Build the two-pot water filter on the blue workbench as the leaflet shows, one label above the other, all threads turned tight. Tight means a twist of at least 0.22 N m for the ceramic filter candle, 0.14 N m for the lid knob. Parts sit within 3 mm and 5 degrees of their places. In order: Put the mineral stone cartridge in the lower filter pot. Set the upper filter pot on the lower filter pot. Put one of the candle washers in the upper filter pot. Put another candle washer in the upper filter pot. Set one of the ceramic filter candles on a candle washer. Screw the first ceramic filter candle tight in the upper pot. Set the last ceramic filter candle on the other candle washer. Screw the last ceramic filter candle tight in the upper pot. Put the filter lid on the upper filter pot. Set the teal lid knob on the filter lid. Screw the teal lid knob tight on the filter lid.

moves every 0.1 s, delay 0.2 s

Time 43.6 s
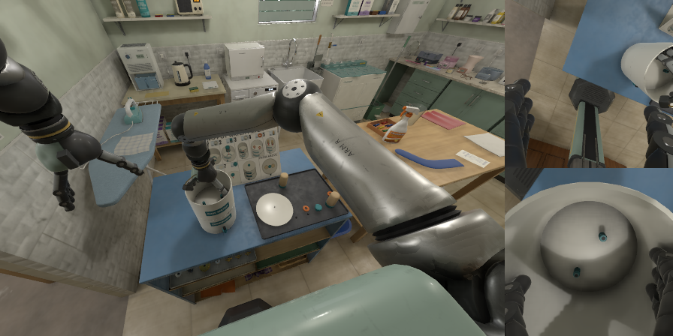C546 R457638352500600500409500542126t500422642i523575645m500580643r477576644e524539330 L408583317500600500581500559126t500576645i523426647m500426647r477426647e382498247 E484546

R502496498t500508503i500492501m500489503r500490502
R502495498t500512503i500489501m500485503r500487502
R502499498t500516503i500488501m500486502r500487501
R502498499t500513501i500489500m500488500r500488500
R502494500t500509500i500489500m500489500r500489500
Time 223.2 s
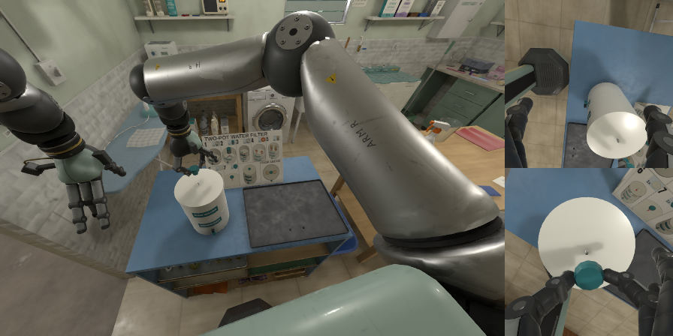C546 R449606351500600500566500575028t500476645i523578645m500522646r477579644e517516319 L407592317500600500478500598126t500575645i523397629m500426647r477397629e377506250 E484546

R504500500
R504500499
hold
hold
hold
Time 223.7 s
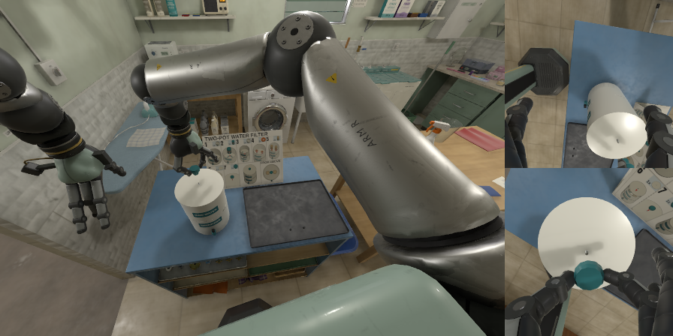C546 R450606351500600500566500575028t500476645i523578645m500522646r477579644e518516319 L408592317500600500478500598126t500575645i523397629m500426647r477397629e377506250 E484546

R499512498
R498525497
R500527498500500499500
R501522499
R502513498
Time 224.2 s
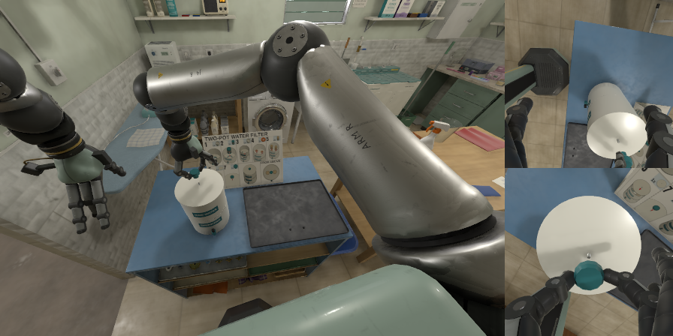C546 R449611351500600500566500575028t500476645i523578645m500522646r477579644e517519320 L407592317500600500478500598126t500575645i523397629m500426647r477397629e377506251 E484546

hold
hold
hold
hold
hold
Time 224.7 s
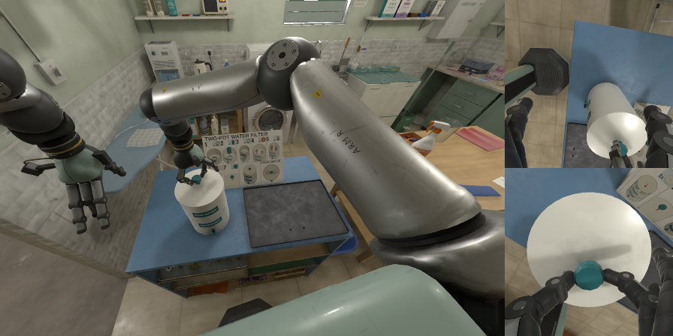C546 R449618350501600500566500575028t500476645i523578645m500522646r477579644e516523321 L408592317500600500478500598126t500575645i523397629m500426647r477397629e377506250 E484546

R502499500
R502499500
hold
hold
hold
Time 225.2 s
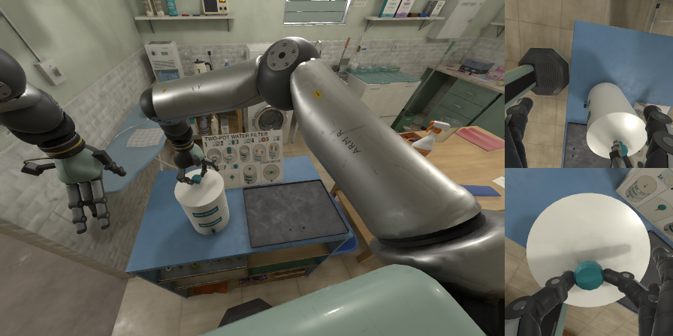C546 R449618351501600500566500575028t500476645i523578645m500522646r477579644e516523321 L407592317500600500478500598126t500575645i523397629m500426647r477397629e377506250 E484546

R502501498500500501500
R502503498
R502503499
R502503500
R501503499
R501503499
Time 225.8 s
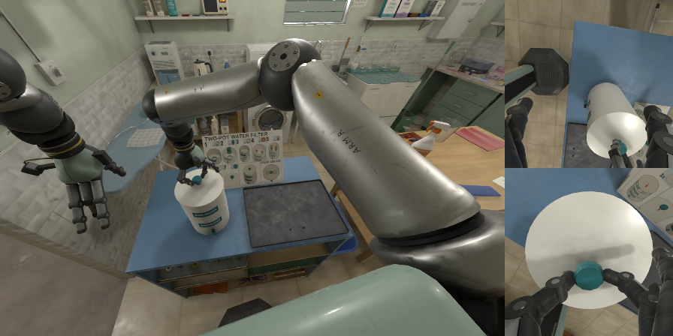C546 R449619351500600500566500575028t500476645i523578645m500522646r477579644e516523321 L407592317500600500478500598126t500575645i523397629m500426647r477397629e377506250 E484546

R501503499
R501502499
R502499499
hold
hold
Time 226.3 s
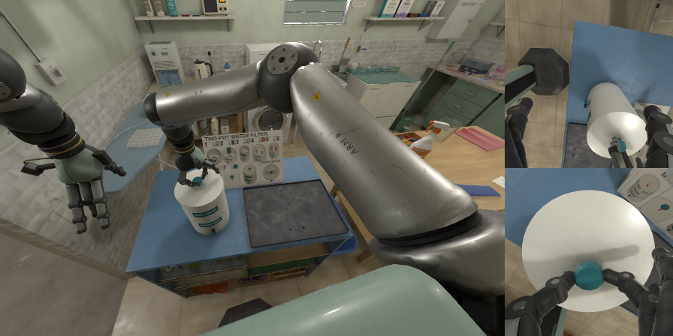C546 R449621351500600500566500575028t500476645i523578645m500522646r477579644e516524322 L407592317500600500478500598126t500575645i523397629m500426647r477397629e377506251 E484546

hold
hold
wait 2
R501500499500505500500
R501501499500511500500
R501501499500519501500
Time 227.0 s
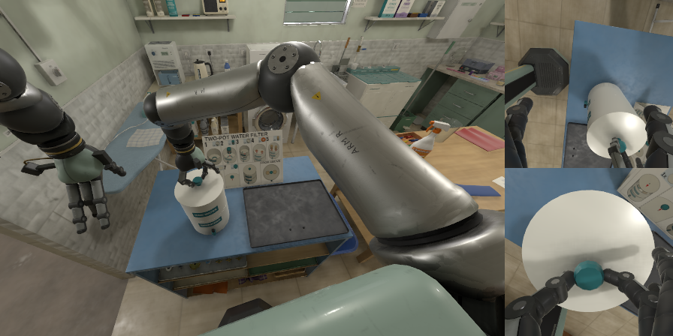C546 R449621351500600500566500575028t500476645i523578645m500522646r477579644e516524322 L407592317500600500478500598126t500575645i523397629m500426647r477397629e377506250 E484546

R501501499500528501500
R501501499500536501500
R502501499500541501500
R502501499500544501500
R502501500500545500500
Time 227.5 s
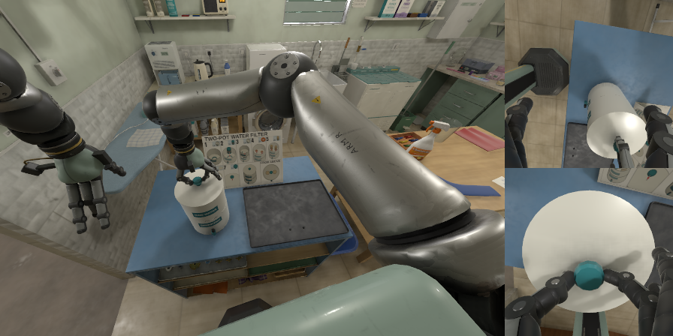C546 R449621351500600501594500534028t500476645i523578645m500522646r477579644e517527324 L407592317500600500478500598126t500575645i523397629m500426647r477397629e377506251 E484546

R502501499500545500500
R502501499500546501500
R502501499500546501500
R503501499500544501500
R502501499500544501500
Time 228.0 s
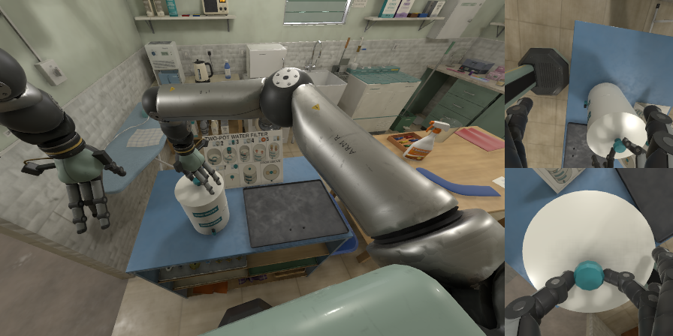C546 R449621351500600500587500452028t500476645i523578645m500522646r477579644e517533326 L407592317500600500478500598126t500575645i523397629m500426647r477397629e377506251 E484546

R502501499500545501500
R502501498500546500500
R502501498500546500500
R502501498501545501500
R502501498501545501500
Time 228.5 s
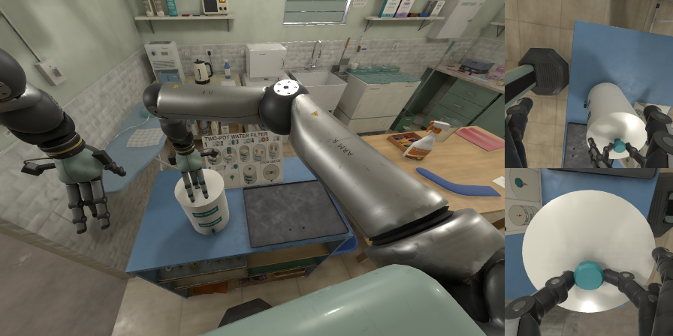C546 R449621351500600500522500402028t500476645i523578645m500522646r477579644e517539327 L407592317500600500478500598126t500575645i523397629m500426647r477397629e377506250 E484546

R502501498500545500500
R502501498500544500500
R502501498501545500500
R502501498501545500500
R502500498500545501500
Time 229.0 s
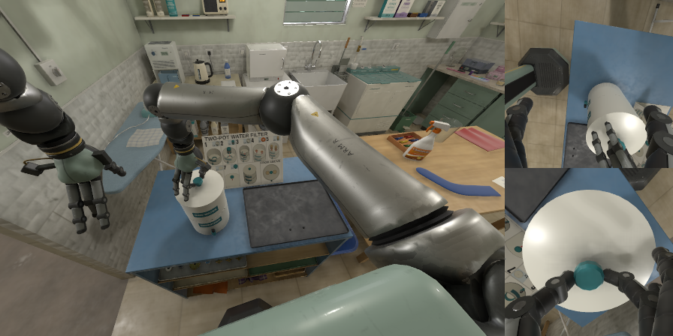C546 R449621351500600500441500419028t500476645i523578645m500522646r477579644e517539327 L407592317500600500478500598126t500575645i523397629m500426647r477397629e377506250 E484546

R501501498500545501500
R501501498500545500500
R501500498500544500500
R501501498500545500500
R501501498500545500500
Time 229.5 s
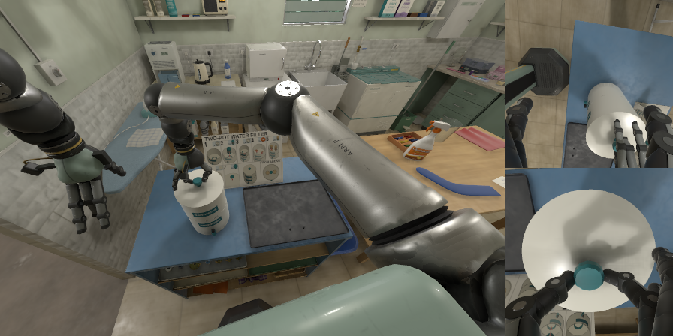C546 R449621351499600500400499491028t500476645i523578645m500522646r477579644e518539327 L407592317500600500478500598126t500575645i523397629m500426647r477397629e377506250 E484546

R501500498500545500500
R501500498500544500500
R501501498500544500500
R501501498500538500500
R501501499500522500500
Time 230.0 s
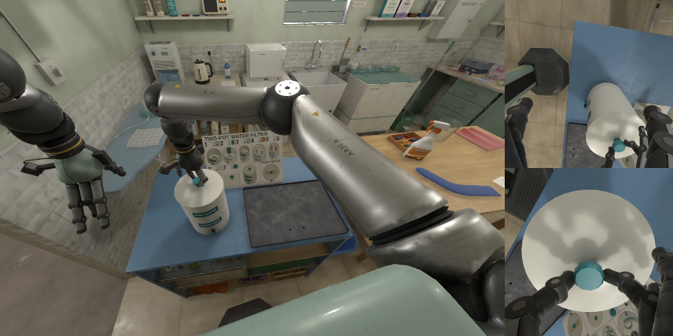C546 R449621351500600500428500569028t500476645i523578645m500522646r477579644e518539327 L407592317500600500478500598126t500575645i523397629m500426647r477397629e377506250 E484546

hold
hold
R501499499500500500500t500528488m500458477r500499501
Rt500513496m500479493
Rt500499500m500499500r500500499
R502500499m500501500r500500499
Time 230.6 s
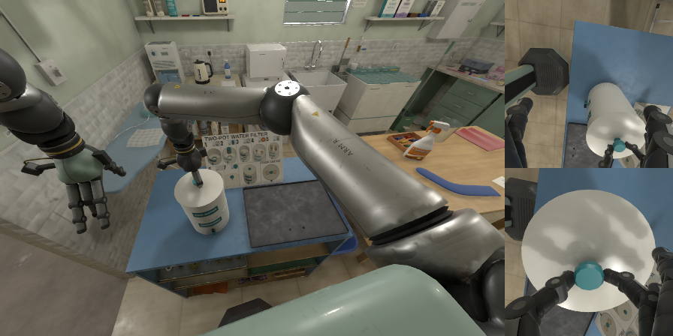C546 R449621351500600500450500587029t500476645i523578645m500522646r477579645e517539327 L407592317500600500478500598126t500575645i523397629m500426647r477397629e377506251 E484546

hold
Rt500500499r500501500
Rt500499500m500501500
Rt500495500i500504498m500505500r500505498
Rt500494500i500514492m500506500r500512494
Ri500516491r500514492
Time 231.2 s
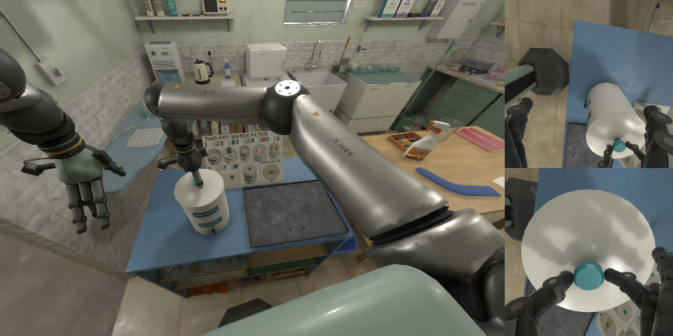C546 R449621351500600500450500587035t500473645i523578645m500525647r477579644e518539327 L407592317500600500478500598126t500575645i523397629m500426647r477397629e377506250 E484546

R502499498500499500500t500498500i500515490m500502500r500513491
R500497498500483500500i500512491r500512491e495488495
R498495499500460500500m500499500r500509493e491476490
R499495499500447499500i500505496r500506495e492480490
R501498498500444500500e495485493
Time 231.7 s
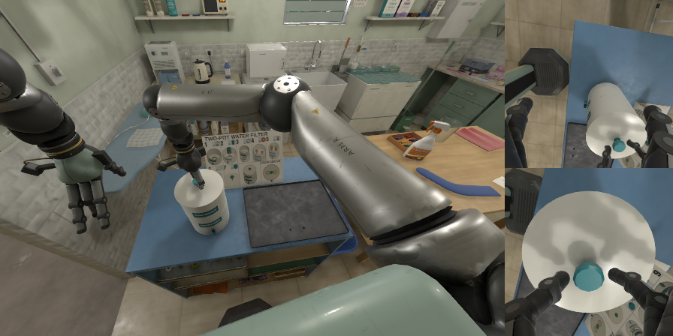C546 R448621350500600500434500575045t500468645i523599632m500530647r477598633e517537326 L407592317500600500478500598126t500575645i523397629m500426647r477397629e377506250 E484546

R502499499500443500500
R503499500500444500500i500501499r500501499
R502499500500444500500
R501499499500445500500
R501499499500444500500
